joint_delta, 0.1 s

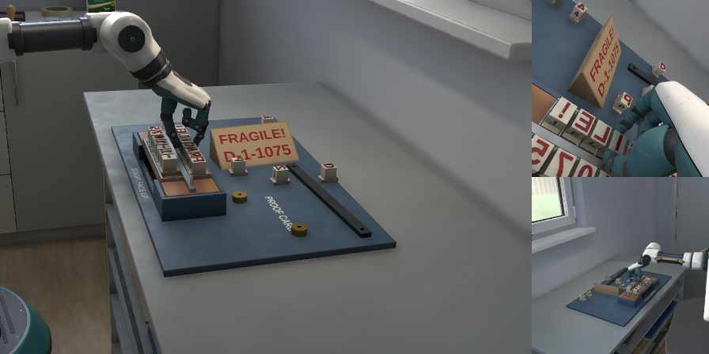R joints 4 53 87 46 -55 10, 458 -552 82, 0 0 -100, 98 -19 0, 10, tips 15 29 124, 15 63 125, 7 45 63, -10 43 56, -22 42 50. Torso joints 412. Base. Camera 1 -1655 548, 45 79 -41, 88 -47 5

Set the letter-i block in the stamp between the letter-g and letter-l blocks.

R495502503501503503501t500498500i501501500m500500500r500499500l500500500
